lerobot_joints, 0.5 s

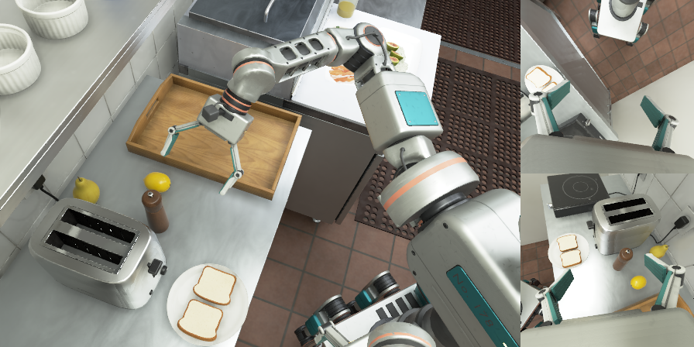R joints 44 106 -27 111 -86 70 -46, 506 -529 1159, 62 25 -75, 57 -80 20, 144. L joints 118 7 -83 92 -106 123 -134, 418 -27 1166, 0 0 -100, 0 100 0, 144. Torso joints 283. Camera 643 -72 1945, -30 -43 -85, -90 43 10
{"right_j1.pos": 44.1, "right_j2.pos": 106.0, "right_j3.pos": -26.6, "right_j4.pos": 111.2, "right_j5.pos": -85.9, "right_j6.pos": 70.3, "right_j7.pos": -46.4, "right_grip.pos": 100, "left_j1.pos": 117.8, "left_j2.pos": 7.1, "left_j3.pos": -82.6, "left_j4.pos": 91.9, "left_j5.pos": -105.8, "left_j6.pos": 122.6, "left_j7.pos": -133.6, "left_grip.pos": 100, "t1.pos": 283.1}

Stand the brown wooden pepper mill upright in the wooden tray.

{"right_j1.pos": 53.2, "right_j2.pos": 104.0, "right_j3.pos": -42.7, "right_j4.pos": 108.4, "right_j5.pos": -88.5, "right_j6.pos": 61.0, "right_j7.pos": -29.9, "right_grip.pos": 100, "left_j1.pos": 117.8, "left_j2.pos": 7.1, "left_j3.pos": -82.6, "left_j4.pos": 91.9, "left_j5.pos": -105.8, "left_j6.pos": 122.6, "left_j7.pos": -133.6, "left_grip.pos": 100, "t1.pos": 283.3}
